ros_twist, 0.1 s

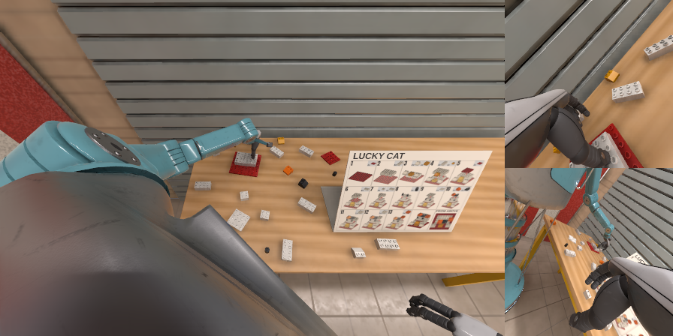R 342 -230 152, 3 17 -98, 17 97 17, 60, tips 15 10 125, 21 84 126, 4 85 125. L 525 460 46, 0 0 -100, -82 -57 0, 49, tips 15 -3 124, 15 -89 126, 6 -44 74. Base. Head 45 52. Camera 99 52 661, 44 44 -79, 71 -71 0

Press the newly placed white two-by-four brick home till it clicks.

right_twist: {linear: {x: 0.000, y: 0.000, z: 0.000}, angular: {x: 0.00, y: 0.00, z: 0.00}}
right_gripper: {position: 0.060}
right_thumb: {thumb_x: 0.000, thumb_y: 0.000, thumb_z: 0.000}
right_index: {index_x: 0.000, index_y: 0.000, index_z: 0.000}
right_middle: {middle_x: 0.000, middle_y: 0.000, middle_z: 0.000}
left_twist: {linear: {x: -0.001, y: 0.005, z: -0.034}, angular: {x: 0.00, y: 0.00, z: 0.00}}
left_gripper: {position: 0.047}
left_thumb: {thumb_x: 0.000, thumb_y: 0.000, thumb_z: 0.000}
left_index: {index_x: 0.000, index_y: 0.000, index_z: 0.000}
left_middle: {middle_x: 0.000, middle_y: 0.000, middle_z: 0.000}
cmd_vel: {linear: {x: 0.000, y: 0.000}, angular: {z: 0.00}}
head: {pan: 0.00, tilt: 0.00}
